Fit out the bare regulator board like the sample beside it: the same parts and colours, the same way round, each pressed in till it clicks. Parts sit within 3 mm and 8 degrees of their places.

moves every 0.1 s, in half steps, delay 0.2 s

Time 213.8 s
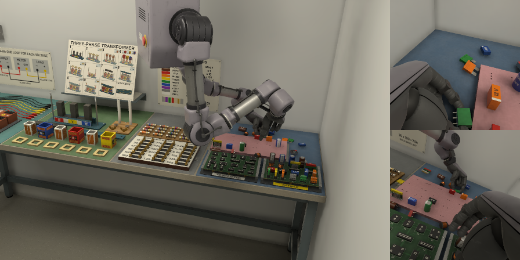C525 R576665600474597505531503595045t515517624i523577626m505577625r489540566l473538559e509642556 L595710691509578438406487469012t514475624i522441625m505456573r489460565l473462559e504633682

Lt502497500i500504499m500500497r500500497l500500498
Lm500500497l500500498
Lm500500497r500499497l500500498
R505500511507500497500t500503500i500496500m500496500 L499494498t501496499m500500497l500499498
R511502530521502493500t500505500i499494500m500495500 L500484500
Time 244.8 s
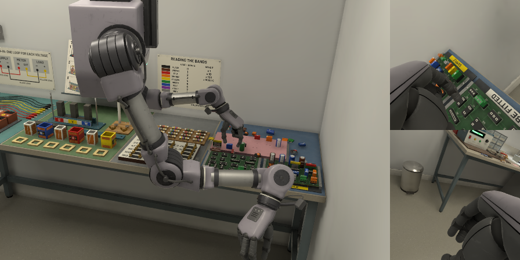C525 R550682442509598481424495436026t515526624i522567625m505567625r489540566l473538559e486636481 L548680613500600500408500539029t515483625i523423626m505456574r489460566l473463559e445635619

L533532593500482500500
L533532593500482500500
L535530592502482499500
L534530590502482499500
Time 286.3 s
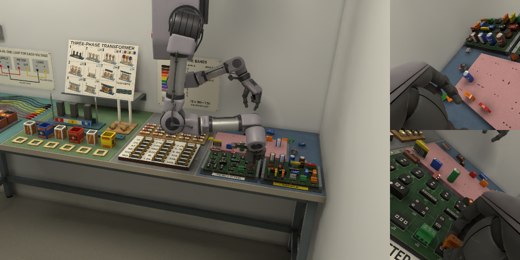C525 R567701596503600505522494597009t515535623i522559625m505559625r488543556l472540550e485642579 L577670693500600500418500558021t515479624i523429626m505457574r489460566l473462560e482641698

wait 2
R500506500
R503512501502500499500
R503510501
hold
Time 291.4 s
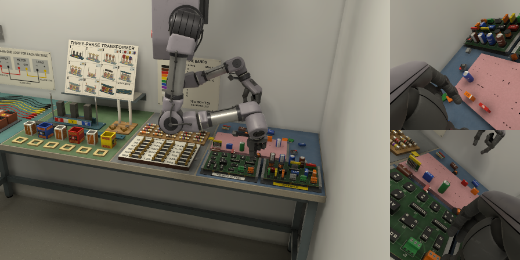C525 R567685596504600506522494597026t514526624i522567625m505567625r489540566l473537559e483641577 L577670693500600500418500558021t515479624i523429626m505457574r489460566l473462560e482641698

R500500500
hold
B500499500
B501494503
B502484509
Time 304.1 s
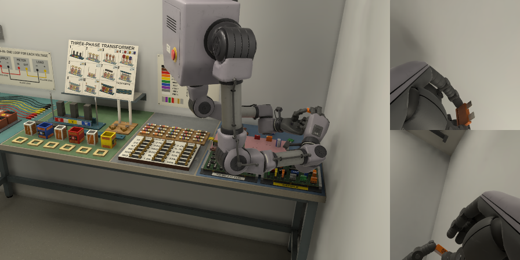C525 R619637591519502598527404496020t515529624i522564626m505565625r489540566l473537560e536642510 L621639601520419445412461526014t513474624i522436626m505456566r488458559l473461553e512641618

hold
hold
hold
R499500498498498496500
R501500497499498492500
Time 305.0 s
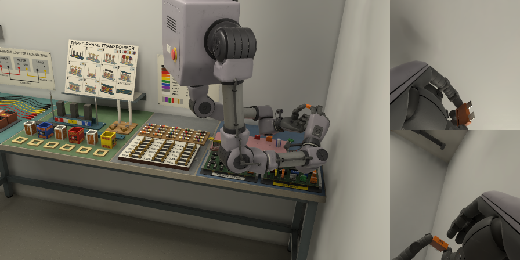C525 R620636592519496598524403491020t515529624i522564626m505565625r489540566l473537560e539642512 L620635601518413455413464535014t513474624i522436626m505456566r488458559l473461553e513641618

R497490523
R495482544
R497484547
R501492532 Lt502495499
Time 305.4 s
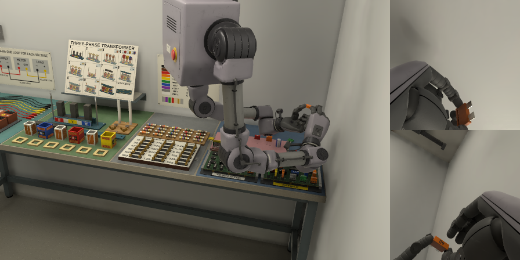C525 R620635593519496598524403492020t515529624i522564626m505564625r489540566l473537560e538642514 L620635601518413455413464535014t513474624i522436626m505456566r488458559l473461553e513641618

R500498515
R500500504
hold
Rt500502500i500497500m500498500
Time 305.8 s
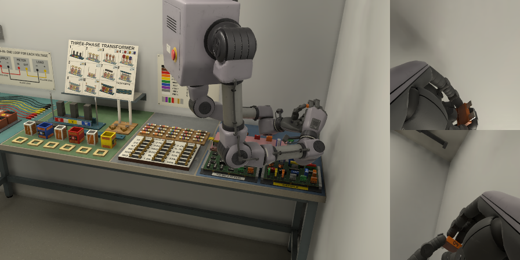C525 R620633601519496598524403491020t515529624i522564626m505565625r489540566l473537560e538642520 L620635601518413455413464535014t514474624i522436626m505456566r488458559l473461553e513641618

Rt500506500i499493500m500495500
Rm500495500
Rt500505500i499493499m500494500
Rt500505500i499493499m500494500
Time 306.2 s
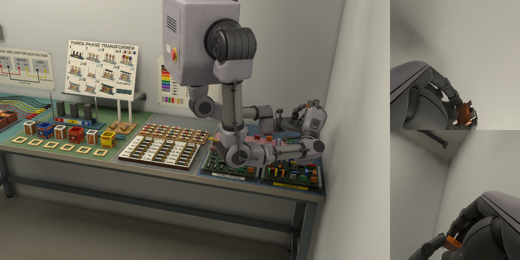C525 R620633601519496598524403492016t515531624i522561626m505563626r489540566l473537560e538642520 L620635601518413455413464535014t514474624i522436626m505456566r488458559l473461553e513641618

Rt500504500i500498500m500494500
Rt500505500m500494500
Rt501508497i499494497m500496497
Rt503524489i499484493m500488492r500500498l500500498
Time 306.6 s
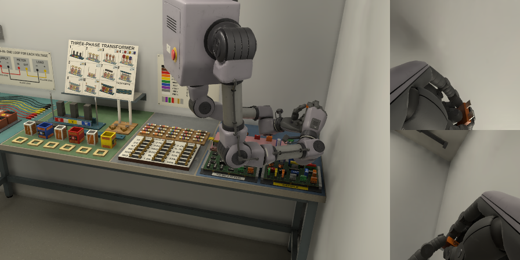C525 R620633601519496598524403491004t515537625i521556626m505556626r489540566l473537560e538642520 L620636601518413455413464535013t514474624i522436626m505456566r488458559l473461553e513641618

Rt505537478i498477489m500481487r500500497
Rt506540476i498476489m500480488l500500497 Lt501494499i500506498
Rm500480488r500500497 Lt501493499i499507498m500500499r500500499l500499499
Ri498476488r500500497l500500498 Lt501494499i500506498
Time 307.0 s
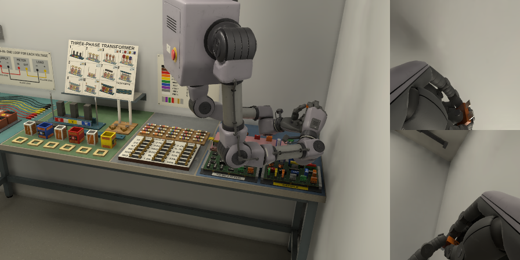C525 R620633601519496598524403492001t515539624i521555625m505555625r489540564l473537558e538642520 L620636601518413455413464535013t514474624i522436626m505456566r488458559l473461553e513641618

Rt507538477l500500498 Lt501495499i500505499
Rr500500497l500500498
Lt501496499i500504499
Rr500501497l500501498 Lt500499500i500502500
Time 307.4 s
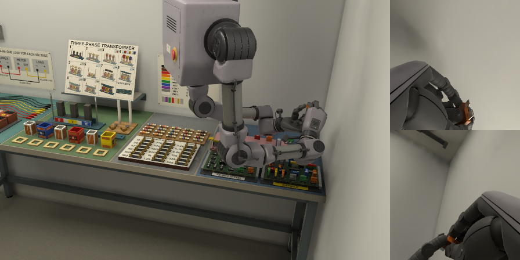C525 R620633601519496598524403491000t515540623i521555626m505555625r489540561l473537556e538642520 L620635601518413455413464535013t514474624i522435625m505456565r488458558l472460553e513641618

Lt500501500i500500499
Li500499500
Rr500501499l500501498 Lt500501500
Lt500501500i500499500
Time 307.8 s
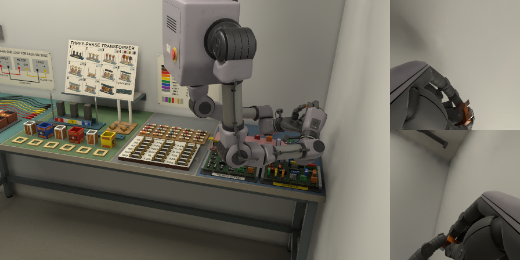C525 R620633601519496598524403492000t515540623i521555626m505555625r488541557l473538553e538642520 L620635601518413455413464535014t514474624i522435626m505456565r488458558l472460553e513641618

Lt500503500i500497500
Rr500501499l500501499 Lt501505500i501494500m500500503r500501502l500501502
Lm500501505r500501505l500501504
Lm500500506r500501505l500502505
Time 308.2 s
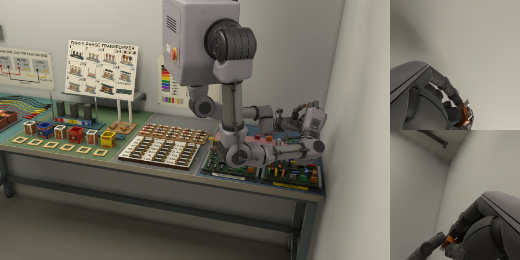C525 R620633601519496598524403492000t515540623i521555626m505555625r488542556l472539551e538642520 L620635601518413455413464535018t514477624i522432626m505456565r488458558l472460553e513641618

L498502501m500500505r500501505l500501504
L498510505m500500504r500501504l500501503
L496520511
L492532517
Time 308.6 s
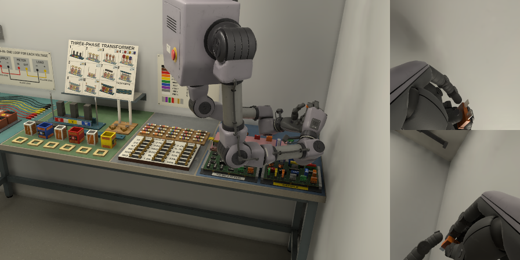C525 R620633600519496598524403492000t515540623i521555626m505555625r488543556l472540551e538642520 L620636602518413455413464535023t515480624i523428626m505456572r489460564l473462558e513641618

L491538519
L495526513
hold
hold
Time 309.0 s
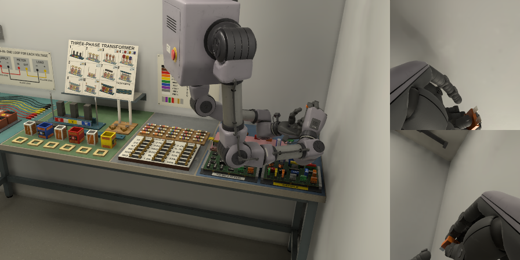C525 R620633601519496598524403492000t515540623i521555626m505555625r488543556l472540551e538642520 L618642605518413455413464535023t515480624i523428626m505457574r489460566l473462559e514641622

L500500500
R499500498498500501500 L499502503502500499500
R498506486491502504500 L493506510515502495500
R497514473484506507500 L486508517528506490500
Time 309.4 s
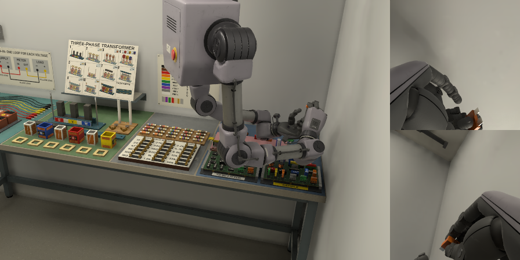C525 R620633601519496598524403492000t515540623i521555626m505555625r488543556l472540551e538642520 L618643605518413454413464535023t515480624i523428626m505457574r489460566l473462559e514641623

R494516468480506509500 L482510523535508486500
R495516469480506509500 L482510523535508486500
R497516469481506511500 L484510523535506486500
R494516468481508511500 L482510523537506485500
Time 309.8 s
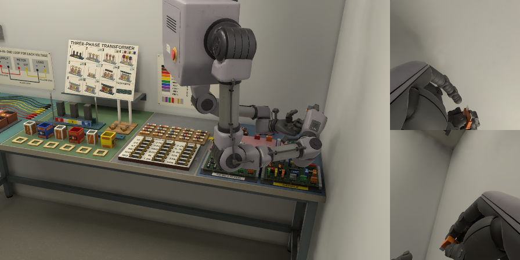C525 R619636595522509597529404503000t515540623i521555626m505555625r488543556l472540551e533642515 L615645609509423437412464531023t515480624i523428626m505457574r489460566l473462559e515640628

R494516468480508509500i498475487 L482508523537506485500
R495516469480506509500 L481508522535508486500
R497516469481506511500 L483510521534508487500
R495514469481506511500 L483508521535508484500
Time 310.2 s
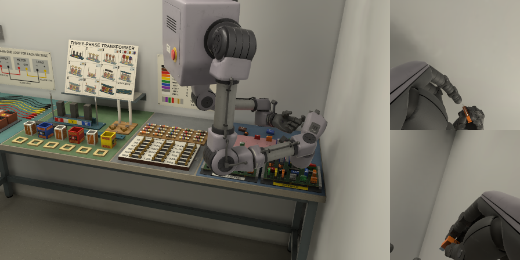C525 R618641588525525593537408515000t515540623i521555626m505555625r488543556l472540551e526642508 L611648613498443418409466526023t515480624i523428626m505457574r489460566l473462559e515639636

R495514469480508509500 L481508522535506484500
R496516471480508509500 L482508519535506486500
R495516469480506509500 L482508519535506486500
R497516469480506509500 L482508519535508486500
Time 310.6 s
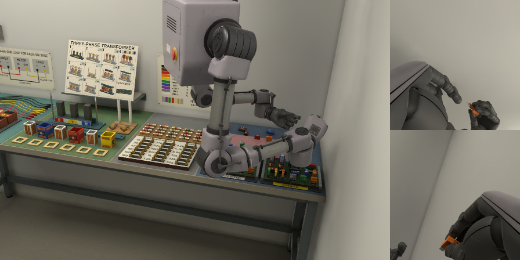C525 R617644581527541587545414526000t515540623i521555626m505555625r488543556l472540551e520641503 L606651617489466406407470522023t515480624i523428626m505457574r489460566l473462559e514638641

R497516469478506510500 L482508519535508486500
R496516471479508512500 L480508520535506486500
R496516471481508511500 L480508518535506486500
R495518469480508509500 L480508518535508486500
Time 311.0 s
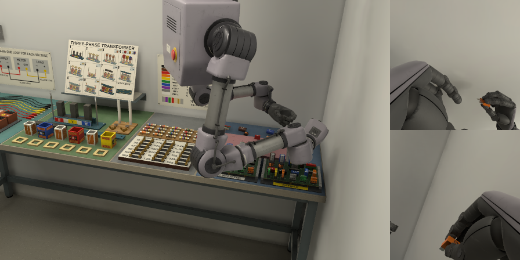C525 R616648574527555579552423537000t515540623i521555626m505555625r488543556l472540551e516640501 L602654621482494402405474519023t515480624i523428626m505457574r489460566l473462559e512637645

R497516469480506509500 L483508516535508486500
R498516470480506509500 L483508516535506486500
R498518470478506510500 L479508516535506486500
R496516471480506509500 L478508514534508487500
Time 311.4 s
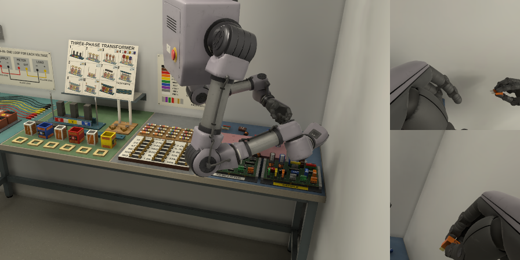C525 R615653567526568568560433544000t515540623i521555626m505555625r488543556l472540551e512639501 L598657625478522405404479518023t515480624i523428626m505457574r489460566l473462559e509637647

R496516471480508509500 L481506515534508487500
R498518470478508510500t508537477 L481508515535508486500
R496518471479506512500 L481508515535508486500
R498516470481506511500 L480508513534506487500
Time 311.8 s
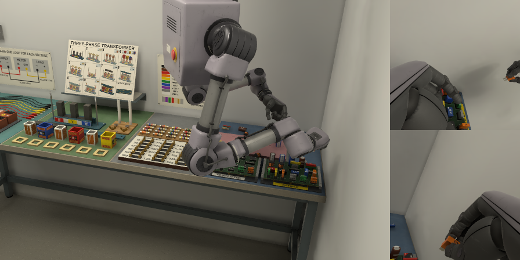C525 R614657560524580556567445550000t515540623i521555626m505555625r488543556l472540551e510639501 L594659629477549416403485518023t515480624i523428626m505457574r489460566l473462559e505637648

R498516470480506509500 L479510512534506487500
R496518471480506509500 L478510514535508486500
R496518471480506509500 L480510513535508486500
R498518470478506510500 L482510513535508486500
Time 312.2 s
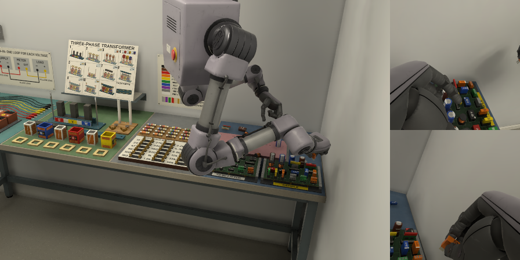C525 R613661553519589542573458554000t516540623i521555626m505554625r488543556l472540551e509639502 L589662633479571433402490520023t515480624i523428626m505457574r489460566l473462559e500638646

R498518470478506510500 L479512512537508485500
R498516472480506509500 L477512512535506486500
R498518470481506511500 L477510512535506486500
R498518470479508512500 L477512512535506486500
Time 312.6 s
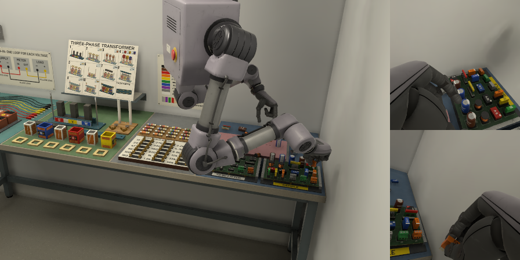C525 R612665546514595528578472556000t516540623i521555626m505554625r488543556l472540551e509639503 L585665637485588455403495523023t515480624i523428626m505457574r489460566l473462559e496640640

R498518470478508510500 L479512512536508488500
R498518472478506510500 L480512513536508488500
R498518470478506510500 L479514512535508486500
R498518472482506508500 L479514512534506487500
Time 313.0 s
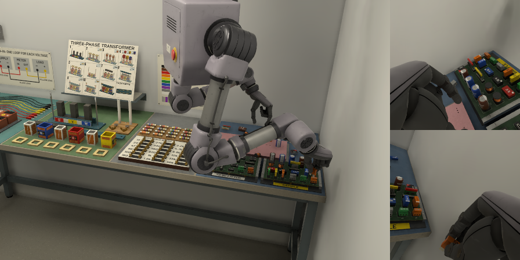C525 R611669539508599512583487555000t516540623i521555626m505554625r488543556l472540551e511639506 L581668641493598481404498527023t515480624i523428626m505457574r489460566l473462559e490641631

R497510484489504505500t506537478i498474486m500481489 L485508507521504493500
R500502496495500502500 L496502502
R501500502
R501500502500500500500
